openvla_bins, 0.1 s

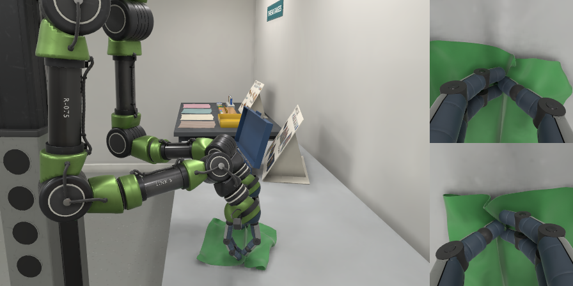R 68 281 979, 0 97 24, -99 -4 13, 0, tips 0 -5 145, 12 6 147, -12 5 146. L 88 239 1148, 0 97 24, 99 3 -10, 0, tips 0 5 145, 12 -4 147, -12 -5 147. Base. Camera 1351, 1 -97 -24

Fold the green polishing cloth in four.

127 119 127 128 126 128 0 128 128 128 128 128 128 128 128 128 127 120 126 128 128 128 0 128 128 128 128 128 128 128 128 128 128 128 128
